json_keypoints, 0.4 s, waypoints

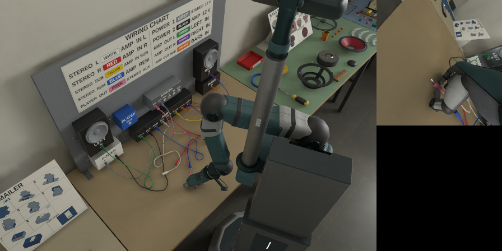R -12 392 -2, 26 17 -95, -55 84 0, 11, tips 18 29 106, 17 65 108, 6 44 74. Base. Camera -711 147 1326, 60 23 -77, 36 -93 0
{"arm": {"points": [-43.1, 370.8, 111.9, -3.7, 378.8, -2.2, -20.5, 404.6, -2.0], "thumb": [17.5, 28.6, 105.9], "index": [17.5, 65.2, 107.5], "middle": [5.8, 43.7, 73.8]}, "base": [0.0, 0.0, 0.000]}

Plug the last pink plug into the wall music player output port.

{"arm": {"points": [-43.2, 371.2, 110.7, -5.8, 382.5, -3.4, -18.2, 401.6, -3.3], "thumb": [17.5, 33.6, 105.9], "index": [17.9, 58.2, 107.3], "middle": [5.7, 43.8, 74.0]}}
